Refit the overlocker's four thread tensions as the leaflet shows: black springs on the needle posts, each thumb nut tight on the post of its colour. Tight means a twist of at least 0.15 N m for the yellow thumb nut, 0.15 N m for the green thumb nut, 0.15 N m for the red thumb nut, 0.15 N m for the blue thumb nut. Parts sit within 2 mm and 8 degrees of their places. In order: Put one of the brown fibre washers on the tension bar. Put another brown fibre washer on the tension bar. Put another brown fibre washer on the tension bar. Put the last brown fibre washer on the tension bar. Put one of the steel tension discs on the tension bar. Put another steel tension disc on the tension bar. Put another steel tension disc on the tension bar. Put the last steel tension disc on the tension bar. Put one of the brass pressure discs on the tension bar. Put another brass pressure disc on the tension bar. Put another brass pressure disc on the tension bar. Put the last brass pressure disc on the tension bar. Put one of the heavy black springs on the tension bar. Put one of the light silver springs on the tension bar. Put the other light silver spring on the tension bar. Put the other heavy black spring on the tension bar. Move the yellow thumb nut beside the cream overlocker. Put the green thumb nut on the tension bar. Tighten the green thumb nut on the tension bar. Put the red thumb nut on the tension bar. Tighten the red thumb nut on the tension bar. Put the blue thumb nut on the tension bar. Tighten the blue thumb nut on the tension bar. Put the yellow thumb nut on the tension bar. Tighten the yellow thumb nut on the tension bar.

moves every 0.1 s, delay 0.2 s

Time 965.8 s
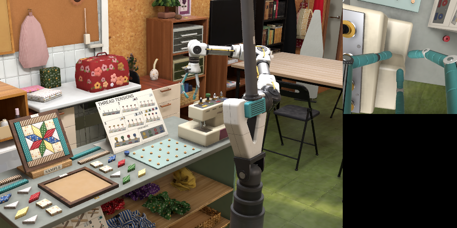C518 R532667858497600497448501586037t500475699i522512699m479513699e625602842

R482516510501476502500
R482516511501475502500
R482517511501475502500
R482517510501475502500
R481517510501475502500
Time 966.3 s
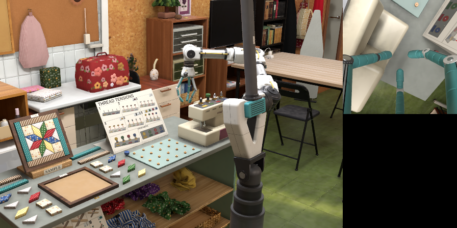C518 R525675863496600496422499562037t500475699i522512699m479513699e617605843

R482517510501475502500
R482517510501475502500e480512502
R482517510501475503500e481511501
R482517511501476503500
R482517510501476503500
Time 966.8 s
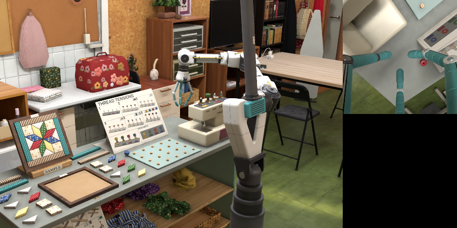C518 R518681867495600495406497534037t500475699i522512699m479513699e611610844

R482518511502476502500
R482517510502475502500
R482517510502475503500
R482517510501475503500
R483517510501475503500
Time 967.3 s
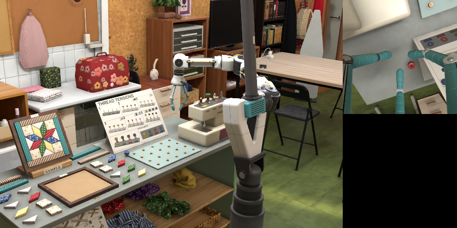C518 R509690873493600494400493496037t500475699i522512699m479513699e601616844

R482517510502475503500e475515497
R482517510502475503500e475513495
R482517510502475503500
R482517511502476503500
R482517510502476503500
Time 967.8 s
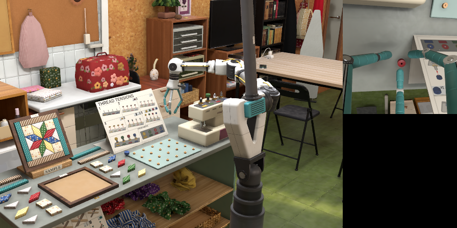C518 R502697878492599492408489461037t500475699i522512699m479513699e591621843

R482517510502475503500
R483517509503475503500
R484519509503475503500
R485521507503476503500
R488523505502476503500
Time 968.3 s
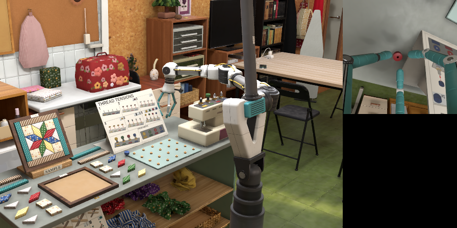C518 R494705882490599492428487432037t500475699i522512699m479513699e580628839

R491523502502481503500
R494522500502488502500
R497516498
hold
R500502498
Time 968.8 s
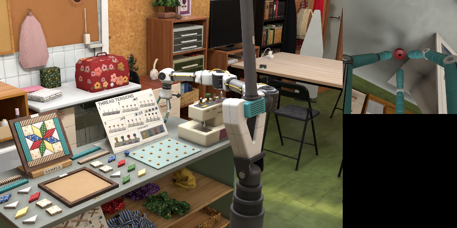C518 R490714884489599491447487416037t500475699i522512699m479513699e574634836

hold
R501499498500500500500
hold
hold
Re493498496
Re491493495
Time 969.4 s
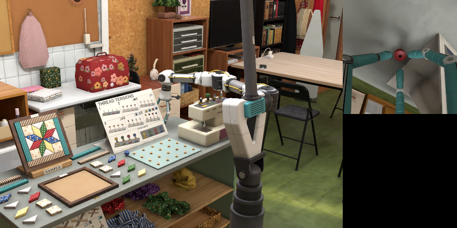C518 R490716884489599491447487416037t500475699i522512699m479513699e573636836

Re489487494
Re488486493
Re486485491
Re485487490
Re484488489
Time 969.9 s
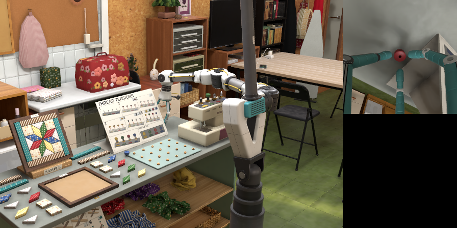C518 R490716884489599491447487416037t500475699i522512699m479513699e572631835

Re483491488
Re482492487
hold
hold
hold
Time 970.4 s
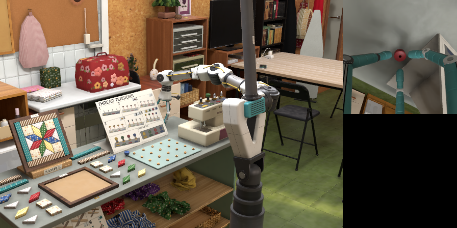C518 R490716884489599491447487416037t500475699i522512699m479513699e567624831

hold
hold
R500506497
R499514496e496520500
R499519496e497525502
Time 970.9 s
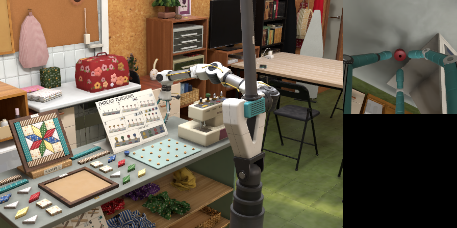C518 R490716884489599491447487416037t500475699i522512699m479513699e566623830

R499519496e498525503
R500515497
R499510496
R500505497
hold
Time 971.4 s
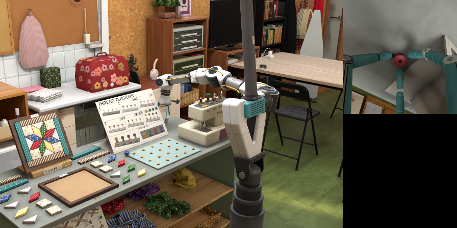C518 R489724883490599491447487416037t500475699i522512699m479513699e566630831

hold
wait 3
R502498497
hold
hold
hold
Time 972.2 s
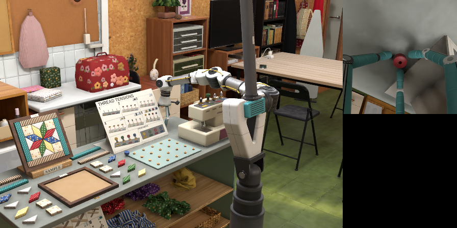C518 R489724883489599491447487416037t500475699i522512699m479513699e566630832

hold
Rt500505500i496498500m504497500
hold
Rt500505500i496498500
Rt500505500i496498500m504498500
Rt500505500i496498500m504498500
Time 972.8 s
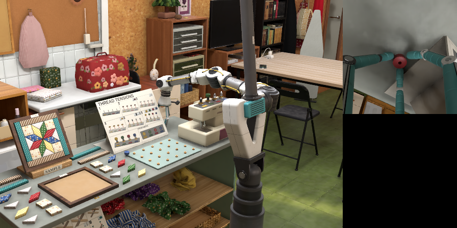C518 R489724883489599491447487416028t500480699i518510699m482510699e566630832

Rt500505500i496498500m504498500
Rt500503499i496498499m504497499
Rt500508497i489494496m511493496
Rt500513495i483490493m517490493
Ri483489493m518490493
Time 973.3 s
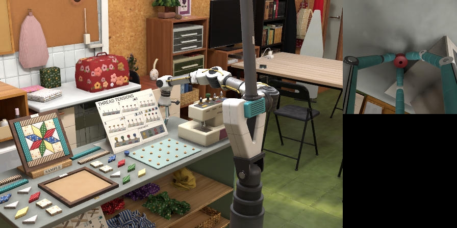C518 R489724883489599491447487416024t500483700i516510700m484510700e566630832

hold
hold
R502494498
R503489499
R504480500500499500500
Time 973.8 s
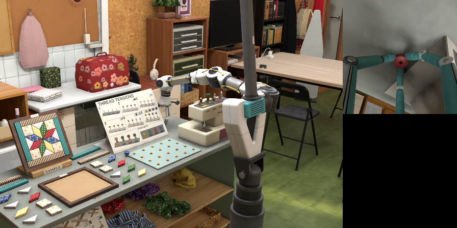C518 R489724883489599491447487416021t500485699i515509699m485509699e567630832

R508472500500497500500
R517463501502491500500
R529455502503484500500e531467513
R540450504504479500500e542463516
R546449504503476500500e548469516
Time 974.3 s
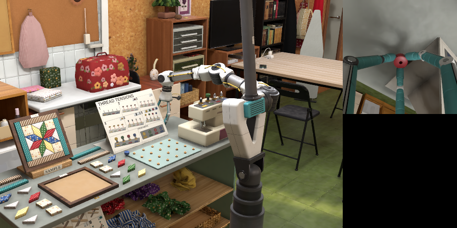C518 R493713884490599492454488412021t500485699i515509699m485509699e574621835

R548450504503475500500e552475515
R548450505503475500500e551481513
R549448505503475500500e547481509
R549449504503474499500e544482505
R548449504503474499500e541483503
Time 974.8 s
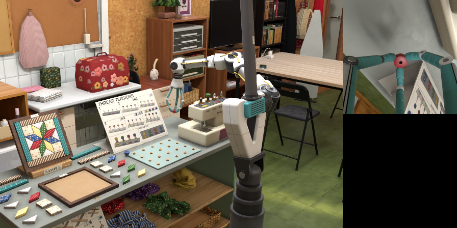C518 R511695887492599494484492402021t500485699i515509699m485509699e592610840

R548450504503474499500e539484501
R548449503503475499500e539486500
R550450500502475499500e539487498
R550452494502475499500e542488497
R550453487502475499500
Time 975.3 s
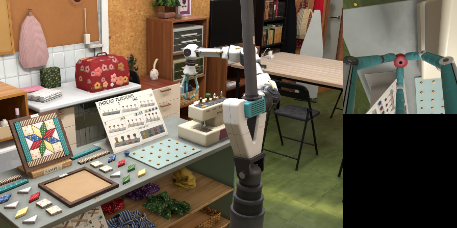C518 R533673889494600496524497403021t500485699i515509699m485509699e615601841

R549456478502475498500i483491493
R547460469502474498500
R544467459502474498500e549499492
R540473450502475498500e548501491
R535479443502475498500e544504491
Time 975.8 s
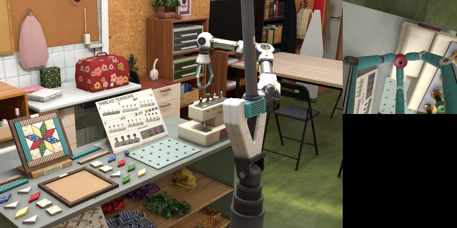C518 R553656881497600498557500418021t500485699i515509699m485509699e636598839

R529485440501476498500e539507492
R522491444500478498500e530508494
R516496452500482498500e522506495
R510501465500487498500e514507498
R505506478500492499500e509508500
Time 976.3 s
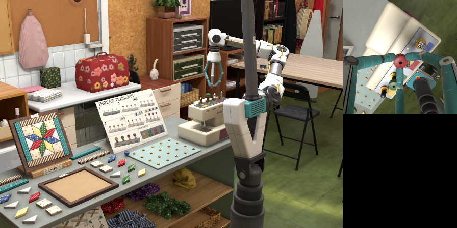C518 R565650861499600500579501439021t500485699i515509699m485509699e650599836

R502505488e504506501
R501503495499498500500
hold
R500499498i484489494m518491493
R500499498
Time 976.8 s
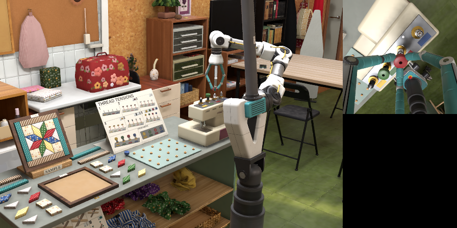C518 R567652854500600500585500447021t500485699i515509699m485509699e654601835

hold
hold
hold
R499499499
hold
hold
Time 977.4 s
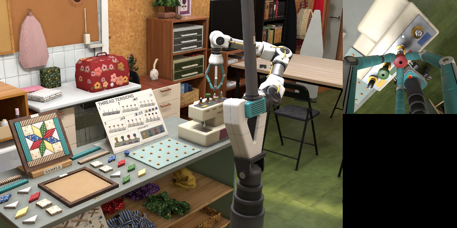C518 R567652854500600500585500447021t500485699i515509699m485509699e654601835

hold
Rt500511496i483491493m517490493
hold
hold
R500502499499500498500
R500504500497500497500
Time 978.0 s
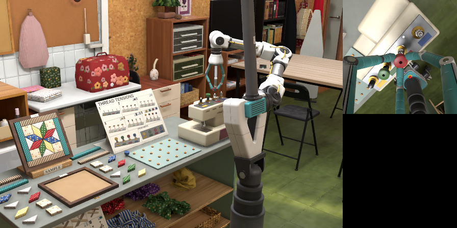C518 R566652854500600500585500447021t500484699i515509699m485509699e653601835

R500506501495500496500
R499506501495500496500
R500506499
R500505499
R500505498
